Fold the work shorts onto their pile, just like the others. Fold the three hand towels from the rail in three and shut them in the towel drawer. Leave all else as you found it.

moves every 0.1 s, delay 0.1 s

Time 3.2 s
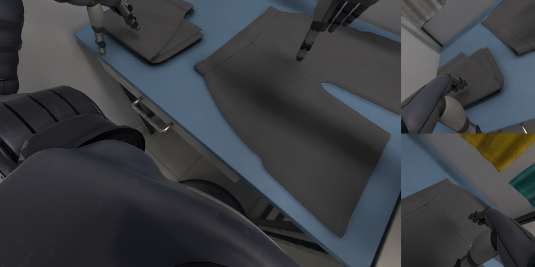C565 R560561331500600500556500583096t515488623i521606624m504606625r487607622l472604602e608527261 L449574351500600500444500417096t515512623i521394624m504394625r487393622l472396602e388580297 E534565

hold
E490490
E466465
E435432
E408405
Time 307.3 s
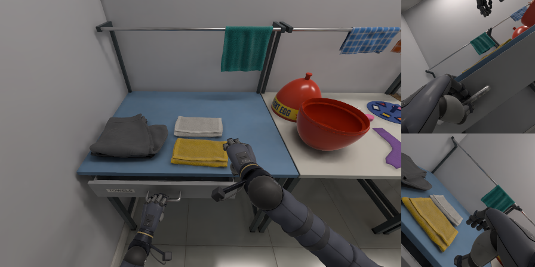C542 R527619344500585553476449582070t515504624i521589625m504590625r488590622l472591609e596623258 L465676334521553582488585448000t515458622i520444625m504449623r488448622l472446610e441636213 E500542

L500497471
L500497471
L500497470
L500497470
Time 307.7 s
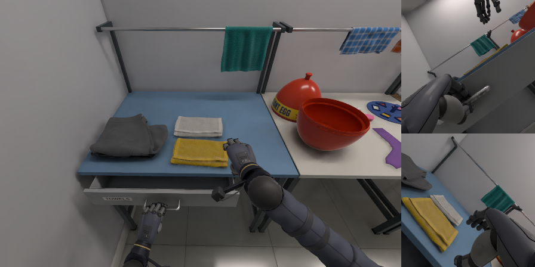C542 R527619344500585553476449582070t515504624i521589625m504590625r488590622l472591609e596623258 L465676326521553582487585449000t515458622i520444625m504449623r488448622l472446610e441634205 E500542

L500497471l500501499
L500497473
L501497477
L501497481
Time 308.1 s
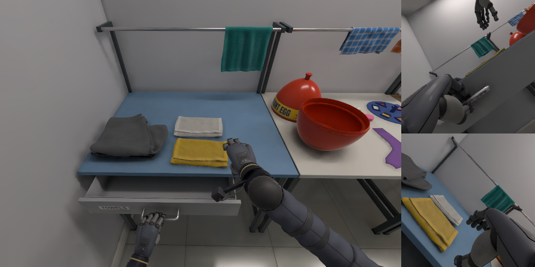C542 R527619344500585553476449582070t515504624i521589625m504590625r488590622l472591609e596623258 L464676316521553582487585449000t515458622i520444625m504449623r488448622l471446609e441631198 E500542

L500496487
hold
hold
L501497488t504474486l502502500
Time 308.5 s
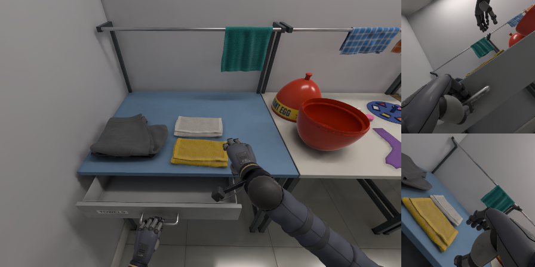C542 R527619344500585553476449582070t515504624i521589625m504590625r488590622l472591609e596623259 L464676312521553582488585448000t515458622i520444625m504449623r488448622l471446609e441630195 E500542

L500497483
L500497478
L500497475
L500497474
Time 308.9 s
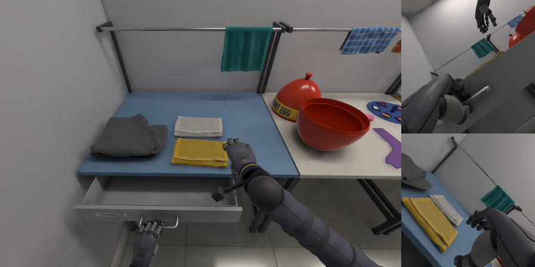C542 R527619344500585553476449582070t515504624i521589625m504590625r488590622l472591609e596623258 L464676309521553582488585449000t515458622i520444625m504449623r488448622l471446610e441628192 E500542

L500498474
L501498474
L501498474
L500498476
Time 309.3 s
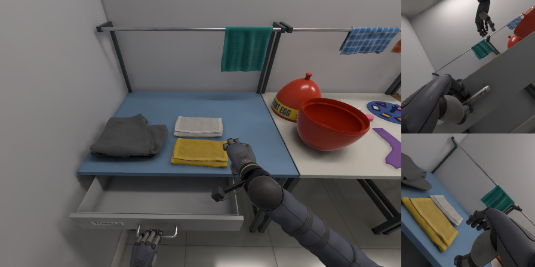C542 R527619344500585553476449582070t515504624i521589625m504590625r488590622l472591609e596623258 L464676301521553582488585449000t515457622i520444625m504449623r488448622l471446610e441625187 E500542

L500498480
L501498485
hold
hold
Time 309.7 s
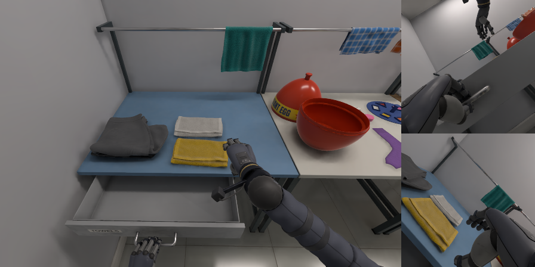C542 R527619344500585553476449582070t515504624i521589625m504590625r488590622l472591609e596623259 L464677295521553582488585449000t515457622i520444625m504449623r488448622l471446610e441623183 E500542

hold
L501498488e494494493
L501498482e491491490
L501498476e491489487
